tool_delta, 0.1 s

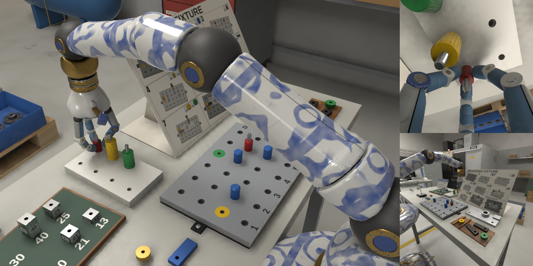R -246 547 704, 0 100 0, -100 0 -4, 18, tips 0 -17 147, 15 9 147, -15 9 147. Base. Camera 593, 0 60 80, 100 1 0

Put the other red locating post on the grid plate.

R500500500500500500483t500504500i497498500m503498500 B500500500
